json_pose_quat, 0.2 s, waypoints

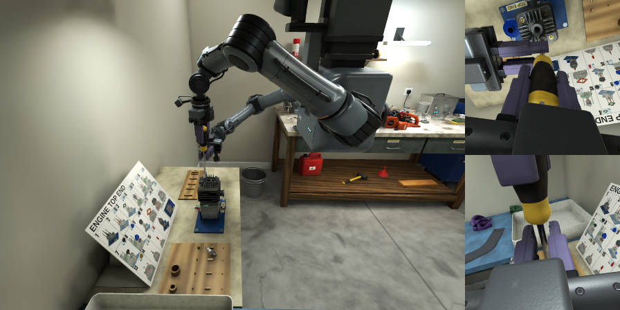R 476 7 338, 18 98 0, 98 -18 0, 17. L 477 8 416, 0 0 -100, 44 90 0, 30. Base. Camera 354 832 772, 1 -89 -46, -100 -1 0
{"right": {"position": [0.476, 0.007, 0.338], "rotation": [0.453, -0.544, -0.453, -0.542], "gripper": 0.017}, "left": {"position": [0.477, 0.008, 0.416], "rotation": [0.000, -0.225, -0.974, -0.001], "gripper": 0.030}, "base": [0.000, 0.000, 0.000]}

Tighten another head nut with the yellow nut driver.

{"right": {"position": [0.472, 0.001, 0.338], "rotation": [0.453, -0.541, -0.455, -0.543]}, "left": {"position": [0.473, 0.002, 0.416], "rotation": [0.000, -0.009, -1.000, -0.001], "gripper": 0.020}}
